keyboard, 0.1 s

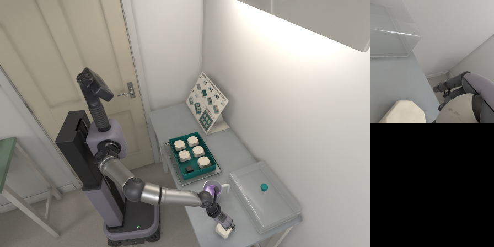R 159 1020 405, 11 98 13, 76 0 -65, 56, tips 13 -8 104, 12 86 105, 6 36 62, -8 34 55. Base. Camera 1099, -2 68 73, 100 3 0

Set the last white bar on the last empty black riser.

> f9 x1
